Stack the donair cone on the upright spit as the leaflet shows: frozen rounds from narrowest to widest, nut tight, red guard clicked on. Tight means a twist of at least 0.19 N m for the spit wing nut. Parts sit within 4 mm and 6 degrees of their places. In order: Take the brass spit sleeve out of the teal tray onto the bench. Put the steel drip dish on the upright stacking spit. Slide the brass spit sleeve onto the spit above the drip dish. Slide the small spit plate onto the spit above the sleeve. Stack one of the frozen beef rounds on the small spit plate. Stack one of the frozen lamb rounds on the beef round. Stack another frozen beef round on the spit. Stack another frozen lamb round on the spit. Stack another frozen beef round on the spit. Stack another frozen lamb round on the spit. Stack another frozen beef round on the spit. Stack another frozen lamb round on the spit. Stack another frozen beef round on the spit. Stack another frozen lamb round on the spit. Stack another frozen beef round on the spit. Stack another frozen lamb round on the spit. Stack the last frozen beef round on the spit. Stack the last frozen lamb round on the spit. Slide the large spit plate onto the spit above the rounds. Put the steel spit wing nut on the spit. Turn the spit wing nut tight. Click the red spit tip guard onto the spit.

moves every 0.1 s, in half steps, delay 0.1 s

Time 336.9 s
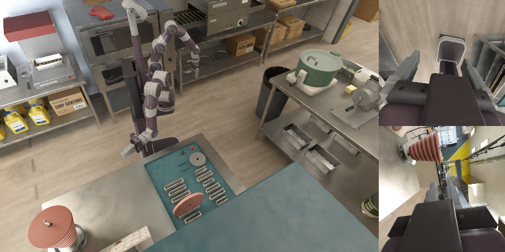C548 R407773437434503425498400498022e453709509 L518796668499600500527500404094e476687657

B546512488
B539510490
B532508491
B525507493
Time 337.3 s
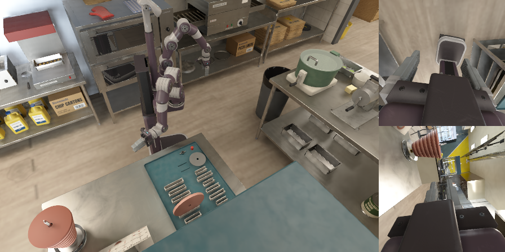C548 R419773448431503427498400498022e466709517 L538796675499600500523500403094e494687665

B518505495
B511502497
B505501498
B507500495
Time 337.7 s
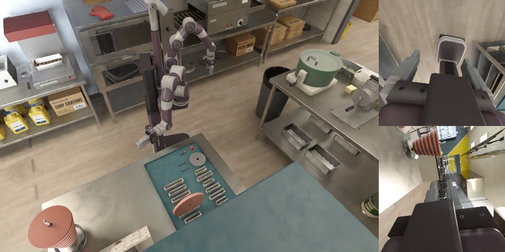C548 R423773452430503428498400498022e470709520 L545796677499600500522500402094e500687667

B516498488
B527497481
B536497475
B545496469
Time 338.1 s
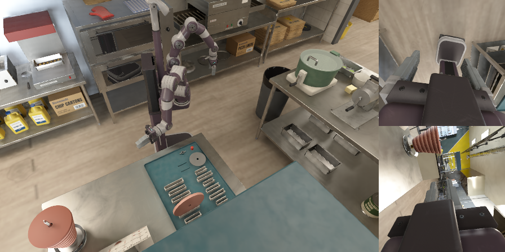C548 R422773454428504431497400498022e474709520 L552795674500600500519500402094e508687666

B552495464
B558494460
B562493457
B565493454
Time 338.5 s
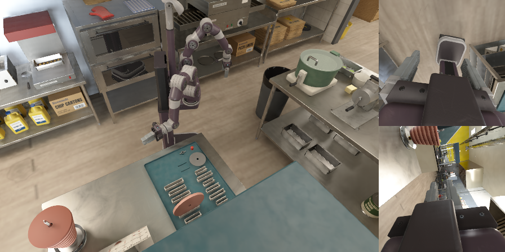C548 R429773461421503439497400498022e487709521 L582796666499600500508500400094e536687663

B567492453
B567492453
B565493454
B562494456
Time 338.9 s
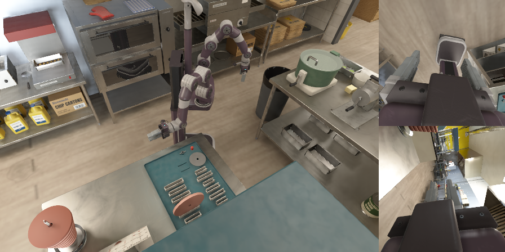C548 R439773470412503452497400498022e507709520 L622796648499600500492500400094e581687651

B558494460
B552494464
B545495469
B536497475
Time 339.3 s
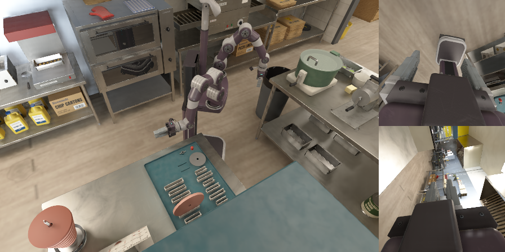C548 R446773475408503462497400499022e517709518 L648796632499600500482500402094e602687641

B527498481
B517499488
B508499495
hold
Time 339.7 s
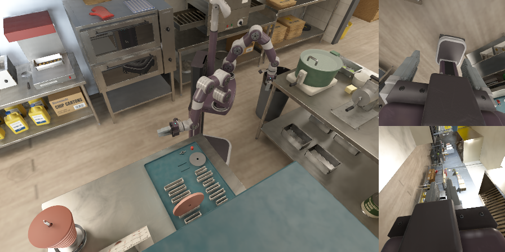C548 R451773477405503468497400499022e524709516 L662796622499600500475500403094e617687634

R497500503
hold
hold
hold
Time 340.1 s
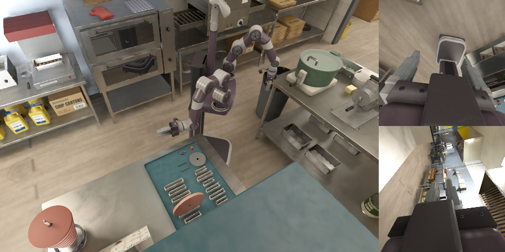C548 R450773477405503468497400499022e524709516 L661796622499600500475500403094e617687634

R520506474489500497508
R537516445477498491500
R550522429472498487500
R555522424469498485500
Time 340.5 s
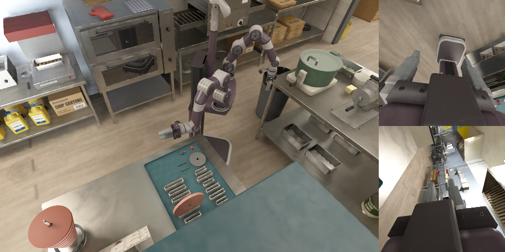C548 R454775471406503467494400507030e526711512 L661796622499600500475500403094e617687634

R557522425469498483500
R556522430469498483500
R557522432470498481500
R557522432470500481500
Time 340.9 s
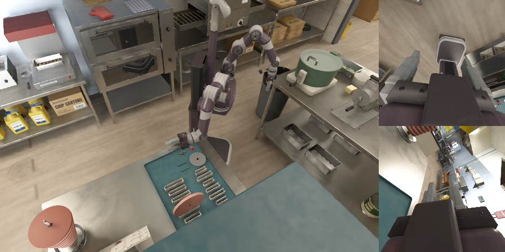C548 R468781453407507465480408533030e536716500 L661796622499600500475500403094e617687634

R557520434472500478500
R558522437472500478500
R559520439472500478500
R559520441473502476500
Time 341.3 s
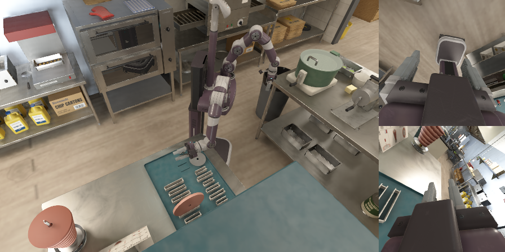C548 R481786438408514463467422553030e544721494 L661796622499600500475500403094e617687634

R559522441475502475500
R560522443475502475500
R560520445475504475500
R561520447477504475500
